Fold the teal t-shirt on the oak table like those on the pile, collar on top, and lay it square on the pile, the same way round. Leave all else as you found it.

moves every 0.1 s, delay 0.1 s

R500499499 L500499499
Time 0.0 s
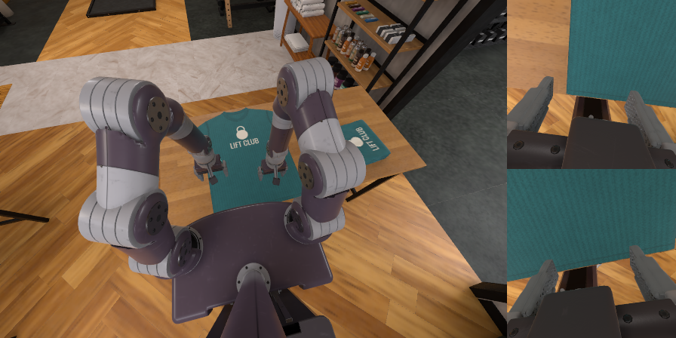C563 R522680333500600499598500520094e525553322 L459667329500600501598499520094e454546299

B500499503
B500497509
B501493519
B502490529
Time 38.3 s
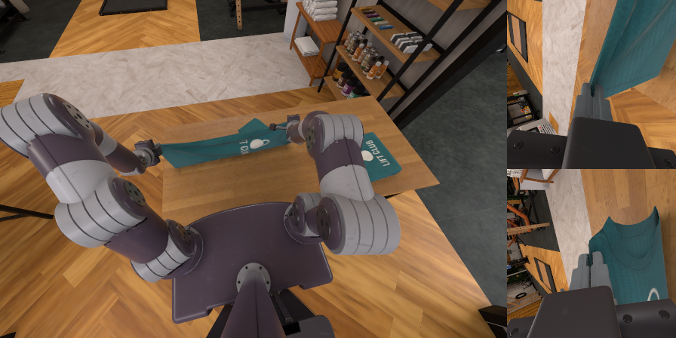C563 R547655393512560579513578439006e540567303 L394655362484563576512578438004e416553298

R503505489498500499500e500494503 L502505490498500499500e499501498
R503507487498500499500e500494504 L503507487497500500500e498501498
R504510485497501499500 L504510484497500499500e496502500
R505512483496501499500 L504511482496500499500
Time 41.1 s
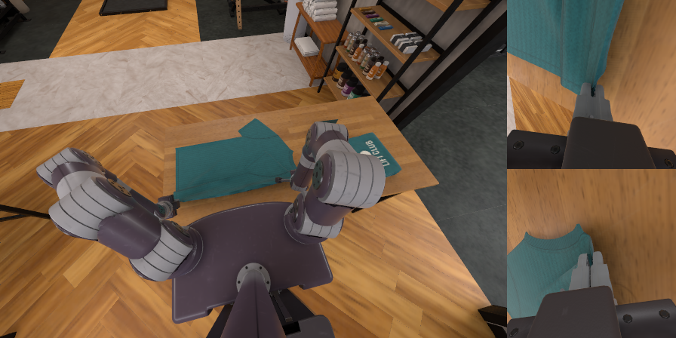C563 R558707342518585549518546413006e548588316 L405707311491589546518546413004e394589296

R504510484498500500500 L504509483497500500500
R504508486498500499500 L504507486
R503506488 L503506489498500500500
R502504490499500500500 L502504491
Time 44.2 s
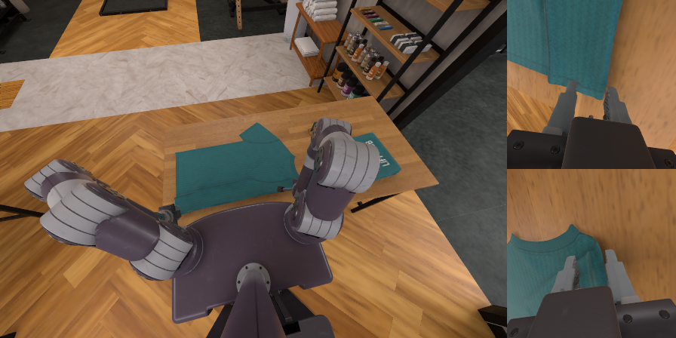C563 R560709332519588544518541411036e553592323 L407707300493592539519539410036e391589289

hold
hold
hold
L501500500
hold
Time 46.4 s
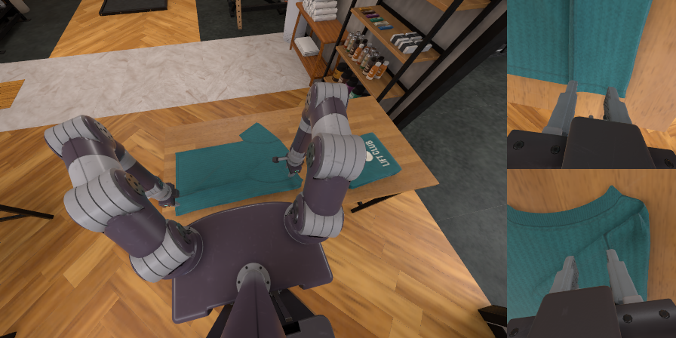C563 R548701350502600504518504402039e547575336 L407701313499600506519506402036e408574307

R496498510498500501500 L500499504497500499500
R496498511498500501500 L499499504497500500500
R495499510498499501500 L500498507497500500500
R494500510 L501499507
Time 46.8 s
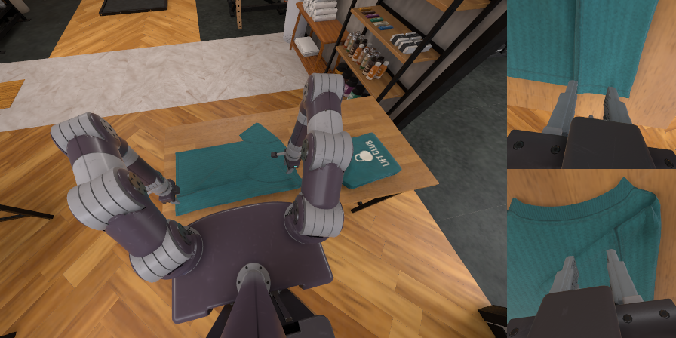C563 R547701354500600501518501402039e546574344 L407701316500600501519501402036e410574309

R495499511 L500499507
R496498512 L499499507
R496498512 L500499508
R495499513 L500500508
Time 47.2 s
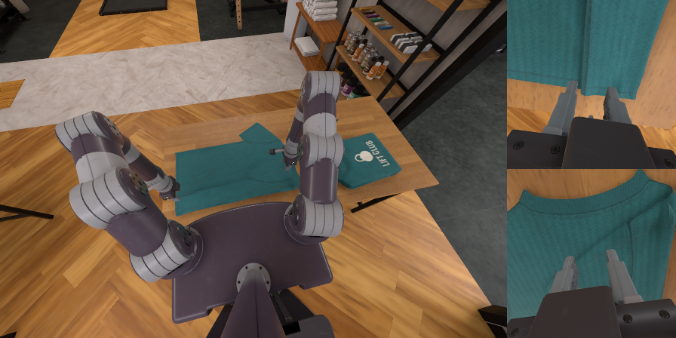C563 R544701359499600501519501402039e545575347 L407701319500600500519500402036e412574310

R492499519 L499500513
R488499526 L499499518
R486499529 L499499522
R486499531 L499500522
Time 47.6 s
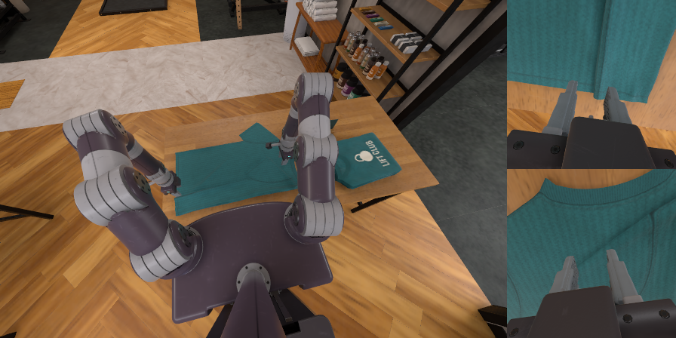C563 R540701368500600500519500402039e541576348 L407701326500600500519500402036e413575312

R486500531 L499499523
R486500532 L500499523
R486499533 L499499524
R485499533 L499500524
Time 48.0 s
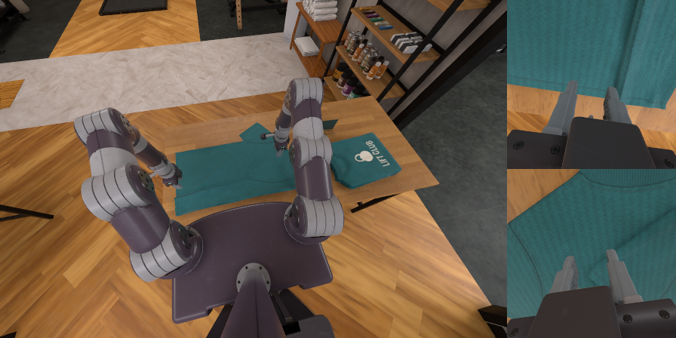C563 R535701382501600500519499402039e537581349 L407701336500600500519500402036e416577316

R486500532 L499500524
R486500531 L500500523
R487501529 L500500521
R489501526501500501500 L500500519500500500500
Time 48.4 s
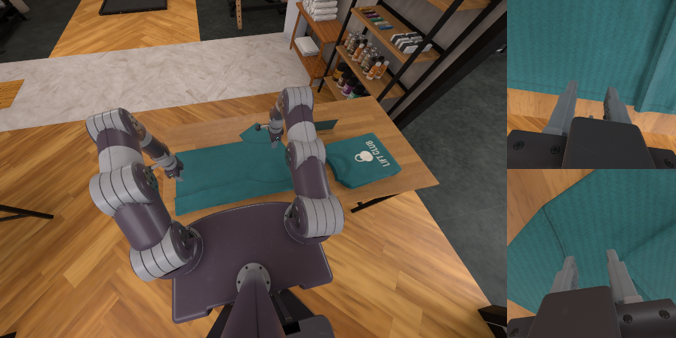C563 R529702395501600499519499402039e533589351 L406702346500600500519500402036e418580319

R490500522 L500500516
R491500519 L499500514
R493500515 L499500511
R495500512 L500500509
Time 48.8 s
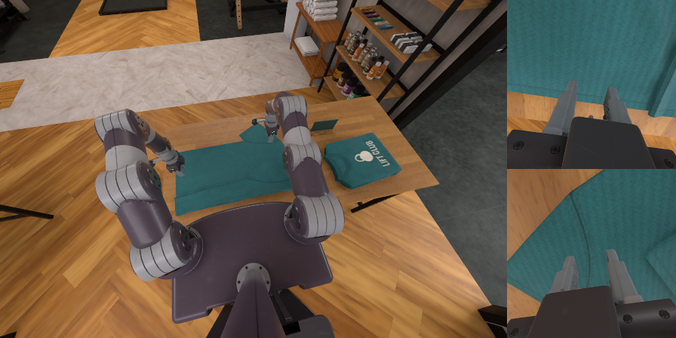C563 R525702405500600500519500402039e531598352 L406702353500600500519500402036e419583321

R498499507 L501500505
hold
hold
hold
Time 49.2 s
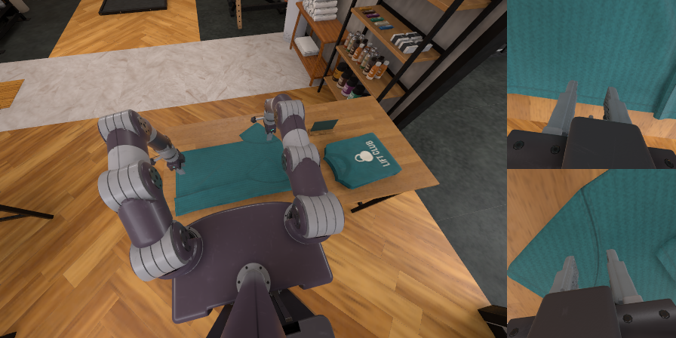C563 R524702408500600500519500402039e531603352 L406702355500600500519500402036e419584322

hold
L500499499
B502500500
B511502500
B524506500
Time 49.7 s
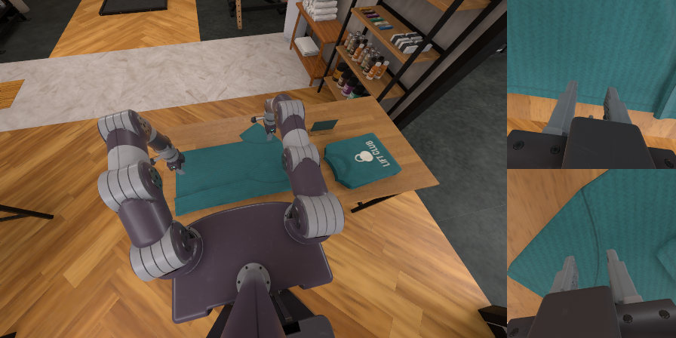C563 R524702408500600500519500402039e531603353 L406702355500600500519500402036e419584322

B537509500
B545511500
B548511500
B546510501
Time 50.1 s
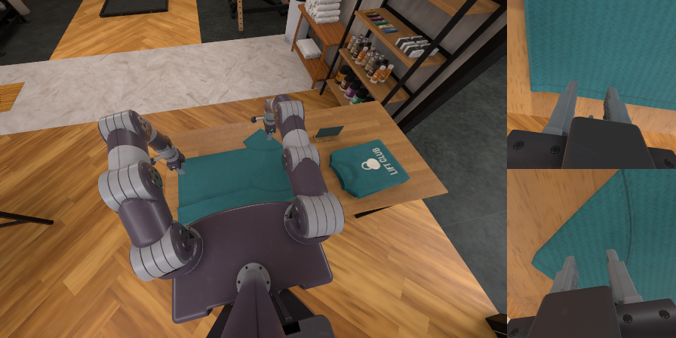C563 R524703408500600500519500402039e532603350 L406703355500600500519500402036e420584320

B538508501
B526506500
B512503500
hold
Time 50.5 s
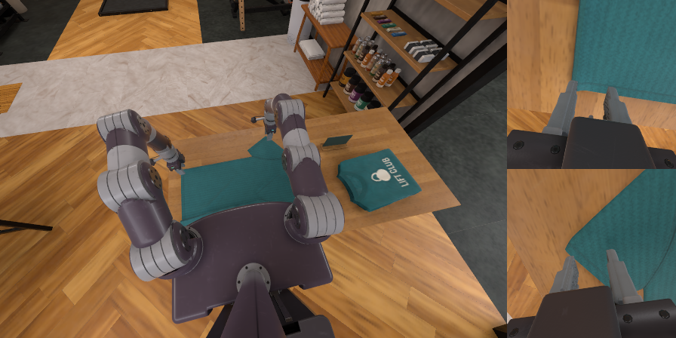C563 R524703406500600500519500402039e532602350 L407703354500600500519500402036e420584319

hold
R501499498
hold
hold
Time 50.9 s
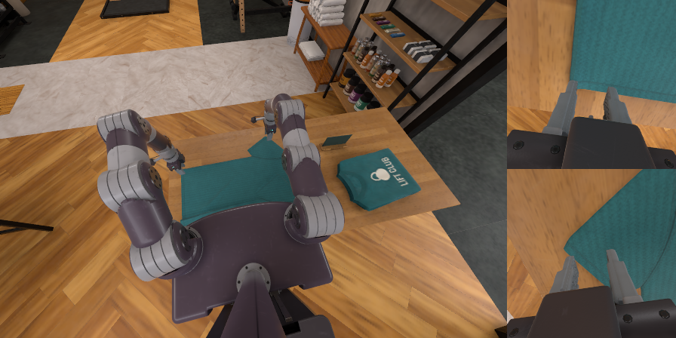C563 R524702408500600500519500402039e530602353 L406702355500600500519500402036e419584323

hold
hold
hold
R501503499 L501503499
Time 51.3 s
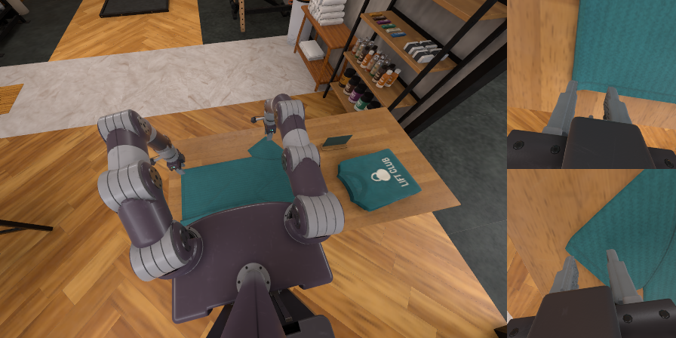C563 R524702408500600500519500402039e531602352 L406702355500600500519500402036e419584322

R500509500 L500509500
R500514500 L500514501
R500515500 L500516500
R500517499 L500517500
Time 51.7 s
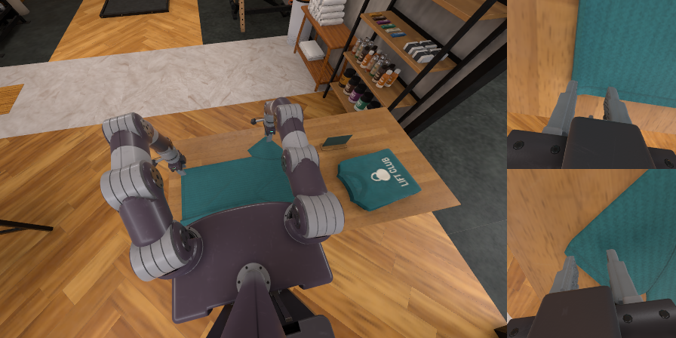C563 R524707408500600500519500402039e531607353 L406707355500600500519500402036e419587323

R500516500 L500516500
R501514500 L500514500
R501510500 L500511499
R500505499 L500505499
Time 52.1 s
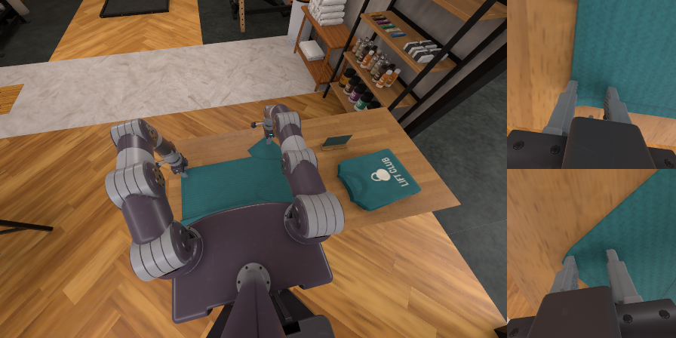C563 R524714409500600500519500402039e531615352 L406714356500600500519500402036e418594324

hold
R500499498500501500500
R501499498 L500499499500501500500
hold
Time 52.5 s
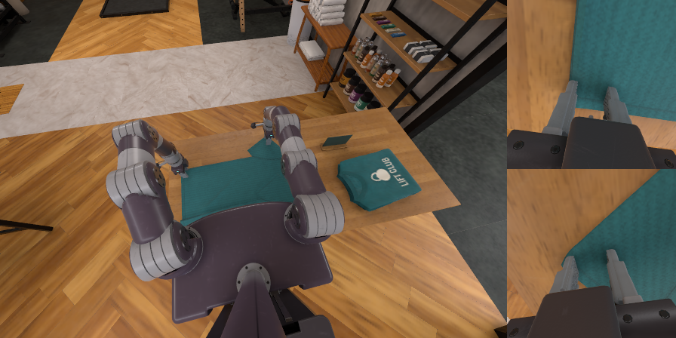C563 R524715409500600500518500402039e531617352 L406715356500600500519500402036e418595324

hold
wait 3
R500498498 L501498499
hold
hold
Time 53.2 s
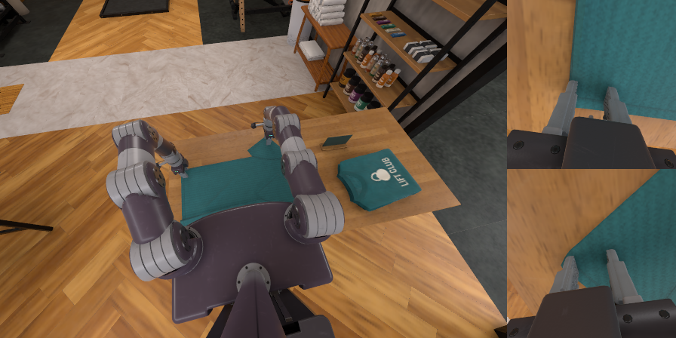C563 R524715409500600500518500402039e531617352 L406715356500600500518500402036e418595324

hold
L500500499
R500501498 L500501499
R500502498 L500502499
R500502499 L501502499
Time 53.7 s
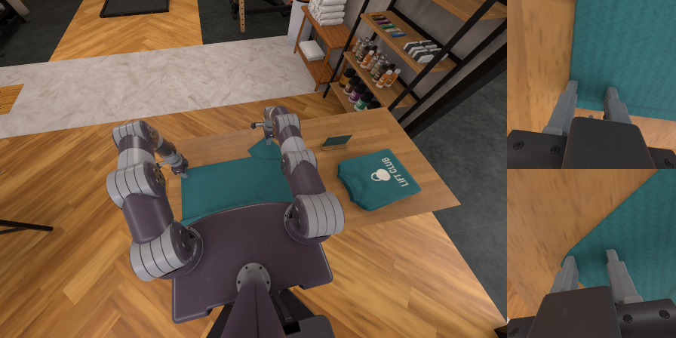C563 R524715408500600500518500402039e531617352 L406715355500600500518500402036e418596325

R501502499 L501502499
R501503499
hold
L501502499
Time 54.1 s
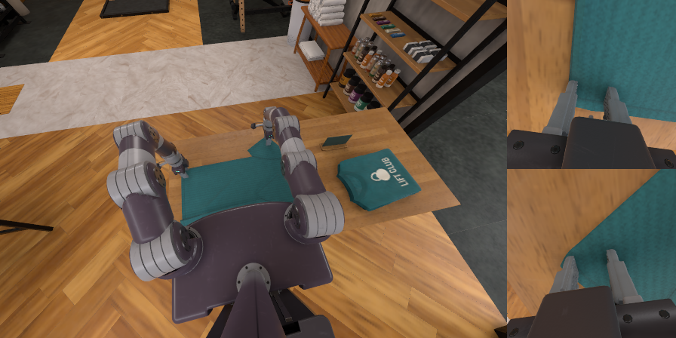C563 R524716409500600500518500402039e531619352 L406716356500600500518500402036e418596325

R501502498500500500494 L501502498500500500495
R501502496 L501502497
R501502495500500500494 L501502496500500500494
R501502494 L502502494
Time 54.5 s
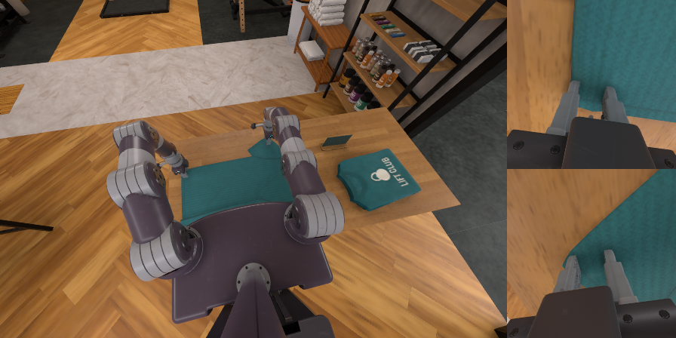C563 R524716409500600500518500402028e531618352 L406716356500600500518500402026e418596325

R501502494500500500493 L502502494500500500493
R502502493 L502502494
R502502494500500500493 L501502494499500500493
R501502493 L501502493
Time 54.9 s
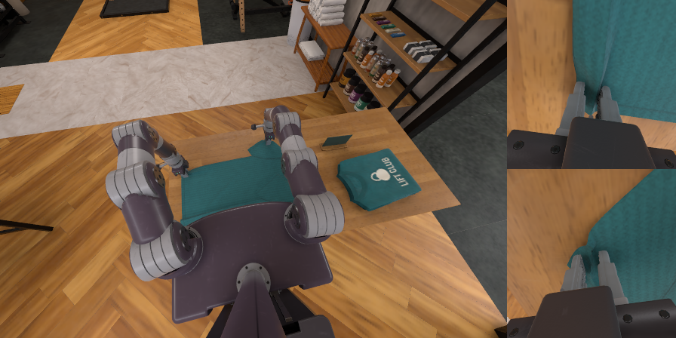C563 R524716407500600500518500402014e531615353 L407716354500600501518501402013e418595325

R501502493500500500493 L502502493500500500494
R502502492500500500493 L502502493500500500494
R502502493 L502502494
L501502495
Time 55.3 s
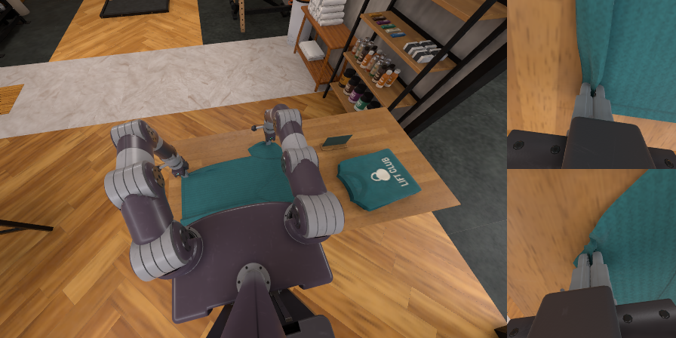C563 R524715405500600501518501402005e531612353 L407716353499600501518501402005e418595324

hold
hold
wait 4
R501498497
R501493496500500500500 L501501497499500499500
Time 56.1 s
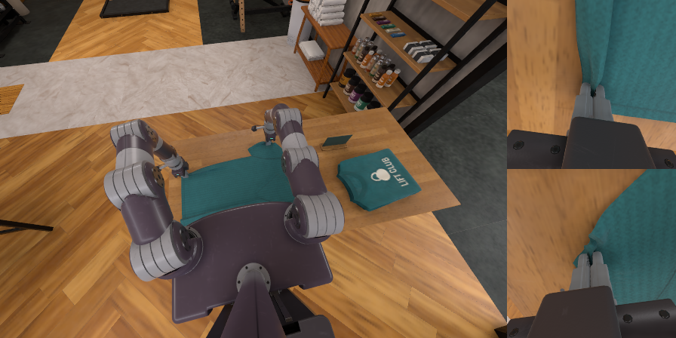C563 R524715405500600501518501402005e531611353 L407716352500600501518501402005e418594324

R501486496502500500500 L501500497
R500480496504500500500 L501498497500499500500
R501475494505500500500 L501496497501499501500
R502471491506500501500 L501495498502500501500
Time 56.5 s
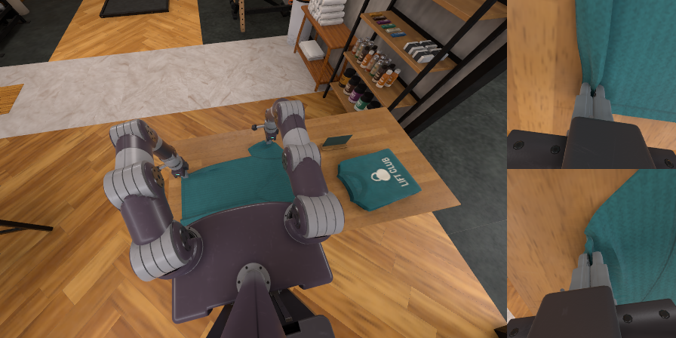C563 R525710403500600504518504402005e531603353 L407715351500600500519500402005e418594323

R503470488506500501500 L501495498
R503472486506500501500 L500494498502500501500
R503473484506500500500 L500494498
R504474482506500500500 L500494497502500501500
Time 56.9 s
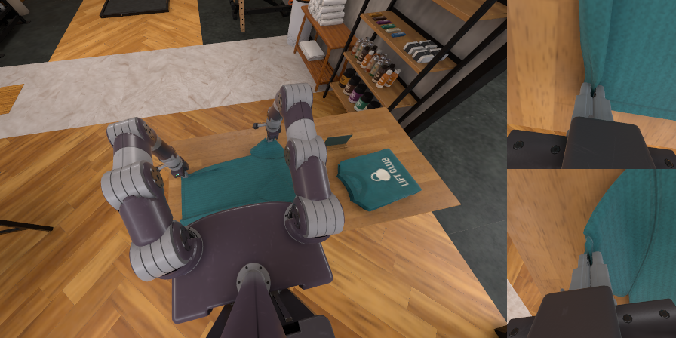C563 R525698398498599514518514403005e531586350 L407713351499600503519503402005e418592323

R504476480506500501500 L501494497
R505478478506500501500 L501495497502500500500
R506480476506500501500 L501495497502500500500
R505481474506500501500 L500494497502500501500
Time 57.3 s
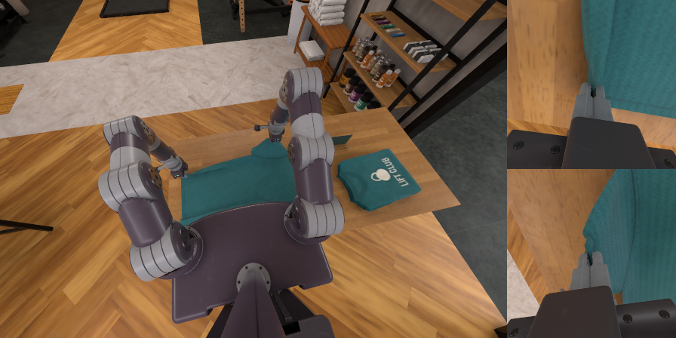C563 R527688390497597524518524405005e532571345 L407711350498600505519506402005e418589322

R505483472506500500500 L501495497
R506485472505500500500 L501495497501500501500
R506488475505500500500 L501496497502500501500
R505492478504500500500 L501497497
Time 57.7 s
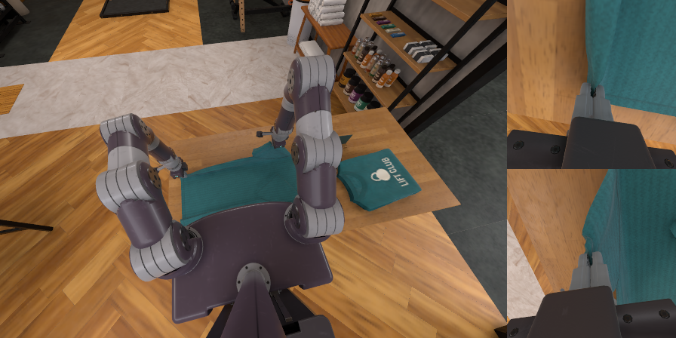C563 R529681379497595532518532407005e533561339 L407709350497600508519508402005e419587322

R504495483503500500500 L501497497
R503496487502500500500
hold
R501499497 L500499499
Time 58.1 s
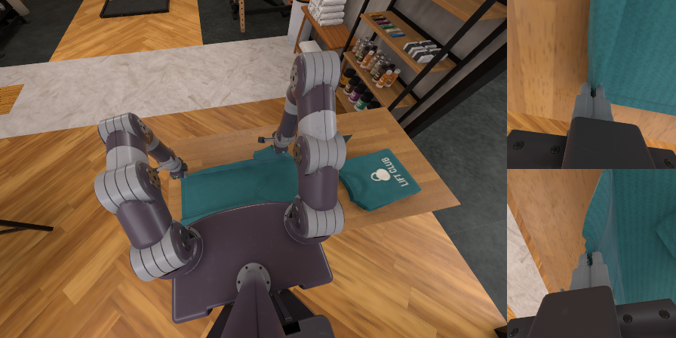C563 R530679372497593536518536409005e534557336 L408708349496600508518509402005e419585321

R501500498500500500500
hold
R500499499
L500499499501500500500
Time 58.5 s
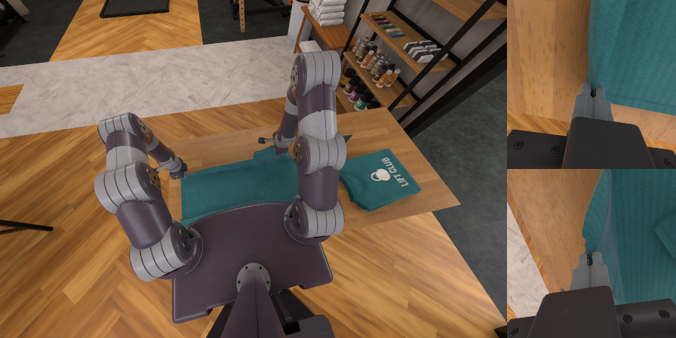C563 R530679372497593536518536409005e534557336 L408708349496600508518509402005e419585321

hold
hold
hold
hold
B495500500
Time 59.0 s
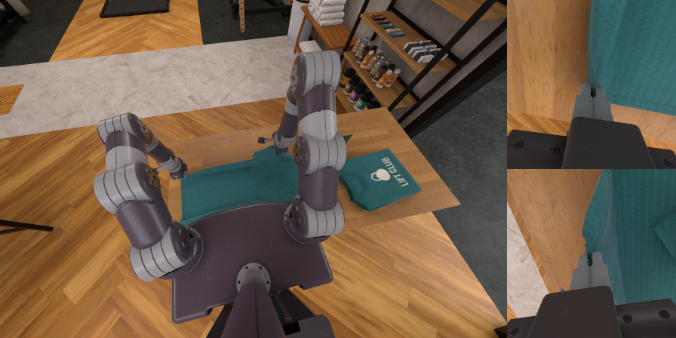C563 R530679372497593536518536409005e534557336 L407708349496600509518510402005e419585321

B482500499
B466501499
B456501499
B456501498
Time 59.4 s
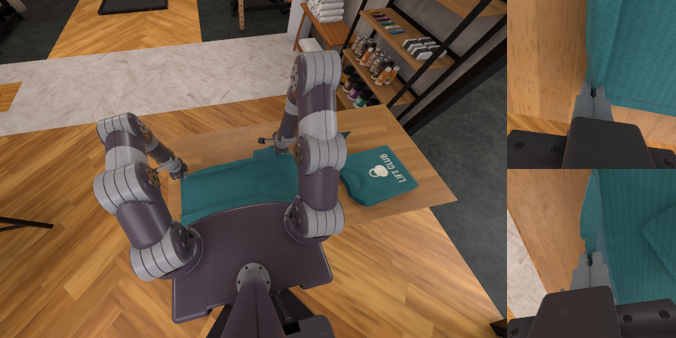C563 R531679370497593536518536408005e534557335 L408709347496600509518509402005e419585320

B465500498
B482500499
hold
hold
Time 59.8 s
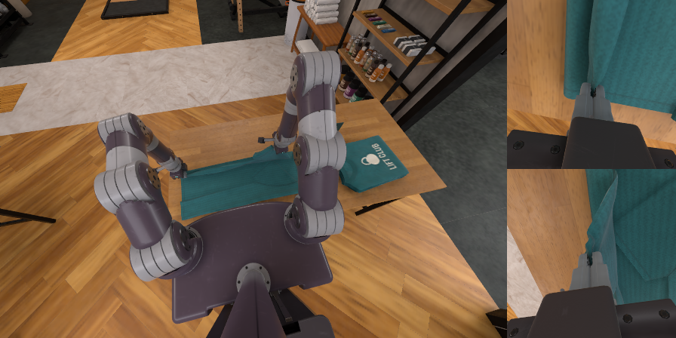C562 R530678374497593537518537409005e533557340 L407707351496599510518510402005e418585325

hold
hold
hold
hold
